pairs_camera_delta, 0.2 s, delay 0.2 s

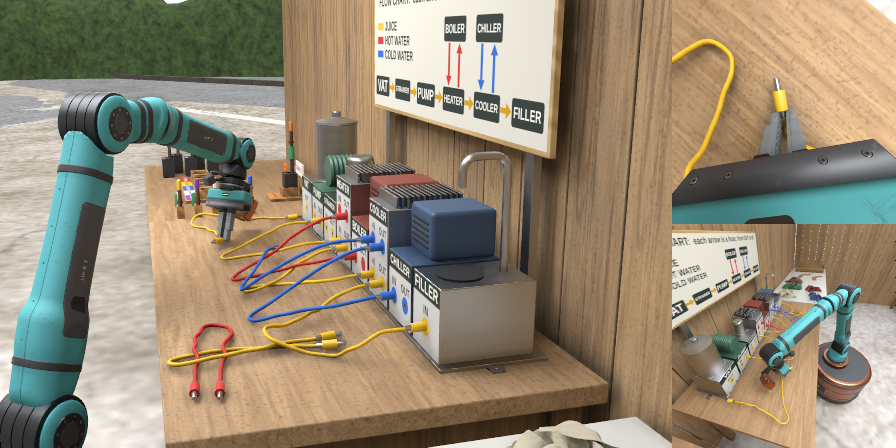R -293 32 1999, -14 98 -11, -92 -8 38, 9. Base. Camera 536, -1 -97 -24

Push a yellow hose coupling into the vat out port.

position x=+24 y=-49 z=-16 rotation rx=+1.3 ry=-26.5 rz=-6.8 grip=-8 | base forward=+0 left=+0 turn_left=+0.0
